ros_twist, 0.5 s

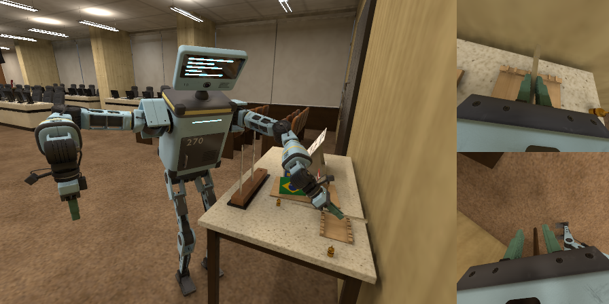R 357 -600 159, 0 0 -100, -100 -4 0, 38. L 761 276 63, 68 41 -60, 52 -85 1, 11. Base. Camera 1129 -535 568, -78 54 -31, 56 83 2

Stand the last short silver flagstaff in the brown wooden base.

right_twist: {linear: {x: 0.000, y: 0.000, z: 0.000}, angular: {x: 0.00, y: 0.00, z: 0.00}}
right_gripper: {position: 0.038}
left_twist: {linear: {x: -0.183, y: 0.031, z: 0.151}, angular: {x: -0.30, y: 0.48, z: 0.05}}
left_gripper: {position: 0.007}
cmd_vel: {linear: {x: 0.000, y: 0.000}, angular: {z: 0.000}}
